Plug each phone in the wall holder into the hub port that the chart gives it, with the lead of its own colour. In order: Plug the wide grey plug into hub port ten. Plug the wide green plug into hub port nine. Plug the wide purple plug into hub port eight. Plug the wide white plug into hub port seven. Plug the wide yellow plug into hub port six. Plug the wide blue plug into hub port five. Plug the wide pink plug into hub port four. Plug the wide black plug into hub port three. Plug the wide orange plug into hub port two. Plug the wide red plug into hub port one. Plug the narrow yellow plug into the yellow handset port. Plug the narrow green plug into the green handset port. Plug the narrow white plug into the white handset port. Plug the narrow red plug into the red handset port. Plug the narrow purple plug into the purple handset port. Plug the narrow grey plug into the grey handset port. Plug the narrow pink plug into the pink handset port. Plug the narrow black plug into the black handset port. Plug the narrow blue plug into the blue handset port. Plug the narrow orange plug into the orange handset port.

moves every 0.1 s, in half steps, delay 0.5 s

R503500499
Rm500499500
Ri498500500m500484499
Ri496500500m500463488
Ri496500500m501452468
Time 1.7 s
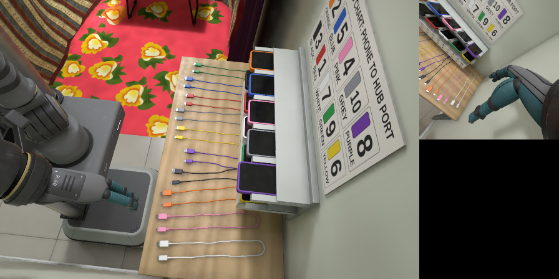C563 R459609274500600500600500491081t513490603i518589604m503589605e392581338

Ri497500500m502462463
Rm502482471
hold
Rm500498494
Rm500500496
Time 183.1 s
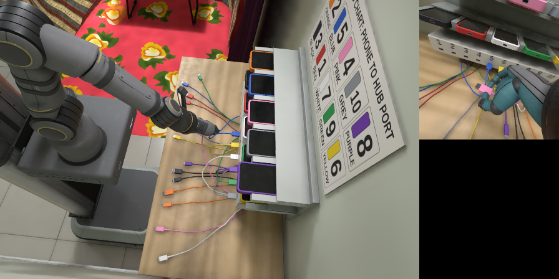C563 R503683352503589546592516463006t516525591i515550592m505537553e421582337

R523504519498568487500
R521504518496568486500
R520506522496570486500
R518508521494570485500
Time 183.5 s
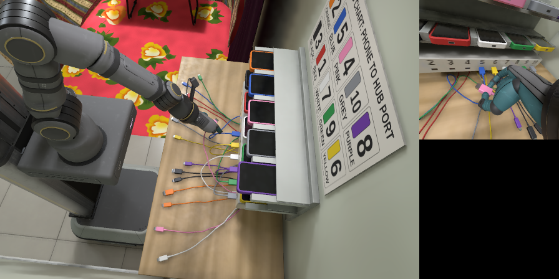C563 R508683355525587542570513430006t516525591i515550592m505537553e423583339

R516512520493568485500
R514516520492566487500
R519526517491560489500t500510495i502490494
R526534515492550491500t500506497i501494496
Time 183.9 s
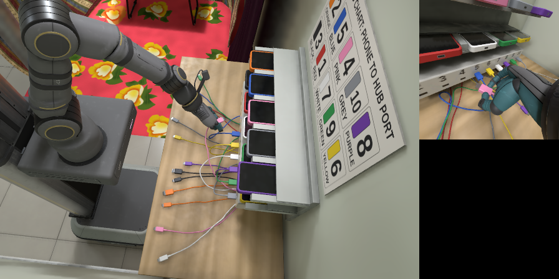C563 R513683358546585527539508408006t516525591i515550592m505537553e429585345

R535538508494532494500t500507497i501493496
R539534503t501508496i502491495
R530522500t500507497i501493496
R518512498t500505498i501495497
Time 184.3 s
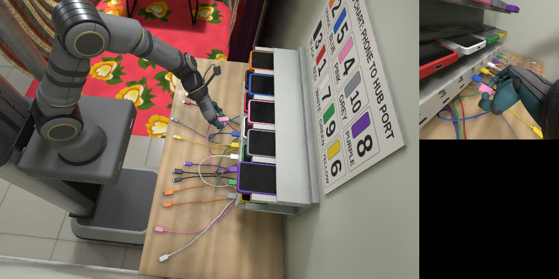C563 R516685361558581503501503400006t516525591i515550592m505537553e439592353

hold
hold
hold
hold
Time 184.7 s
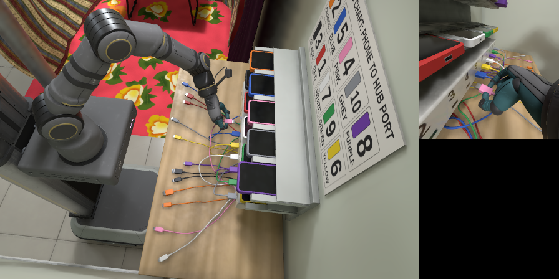C563 R522691362560579489483499401006t515525590i515550592m505537553e449601360

hold
hold
hold
hold
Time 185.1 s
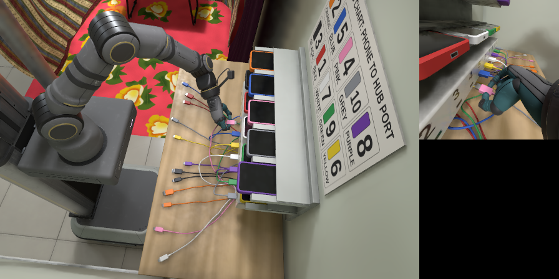C563 R523692362560579489483499401006t515525590i515551592m505537553e450603360

hold
hold
hold
R507498498
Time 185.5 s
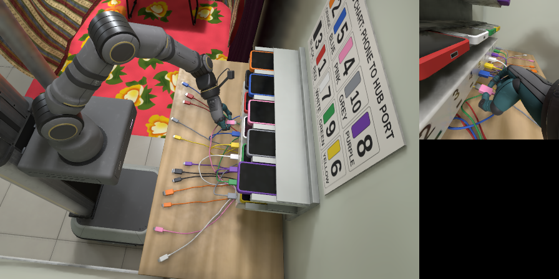C563 R523692362560579489483499401006t515525590i515551592m505537553e450603360

R511498498
R511500498
R507500498
hold
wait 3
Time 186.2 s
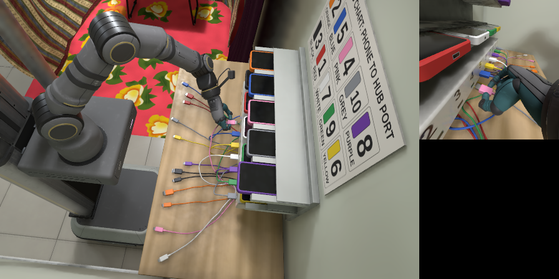C563 R524692362561579489483499401006t515525590i515551591m505537553e451604360

hold
hold
hold
hold
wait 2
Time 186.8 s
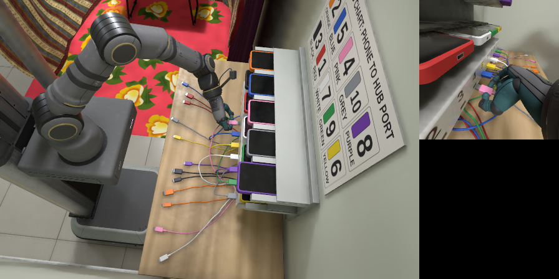C563 R525692362560579489483499401006t515525590i515551591m505537553e451604360

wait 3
R503500497
R505498498
R508498496
R507498498
R507498498
R507496498
R508496496
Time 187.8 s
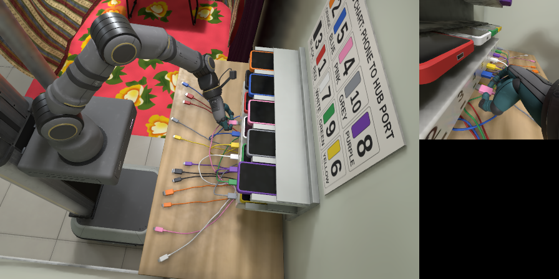C563 R525692362560579489483499401006t515525590i515551591m505537553e451604360

R508496496t502506498i501493498
Rt502507497i501492497
R505496498t503508497i502491496
Rt503510496i502490495
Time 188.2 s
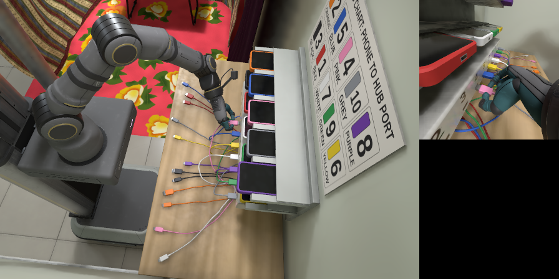C563 R526692361560579489483499401006t515525590i515551591m505537553e451605360

Rt502511495i502489494
Rt502511495
hold
hold
